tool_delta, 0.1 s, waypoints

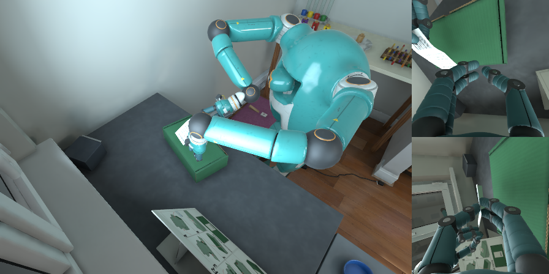R -23 656 626, -87 43 -25, 40 90 15, 0, tips 0 -7 145, 12 5 147, -12 6 146. L -37 667 491, -11 94 33, 29 35 -89, 4, tips 0 11 146, 12 -10 146, -12 -10 146. Base. Camera 838, 0 77 64, 100 -1 0

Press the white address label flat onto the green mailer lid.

R498519508500500500500t500509496i500493497m500493497 L505488539500500498499t500500500i500500500m500501500 B500500500
